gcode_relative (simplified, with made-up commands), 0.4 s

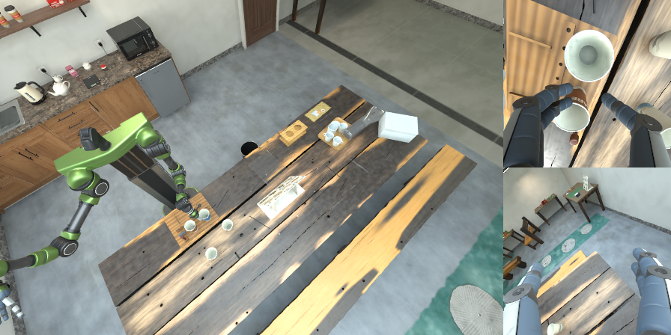R 579 -658 824, 84 -20 -51, -42 -83 -37, 126, tips 0 -75 146, 12 74 147, -12 74 147. L 469 139 193, 0 0 -100, 97 26 0, 42, tips 0 30 146, 12 -29 147, -12 -29 147. Base. Camera 1129 306 1850, -40 24 -89, 61 79 -6

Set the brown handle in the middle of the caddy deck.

T1 G91 G1 X0.4 Y-0.2 Z-0.2
T2 G91 G1 X0.0 Y0.0 Z0.0 A0.0 B0.0 C0.0 S41.9
M100 (base) 9.4 -89.3 0.0
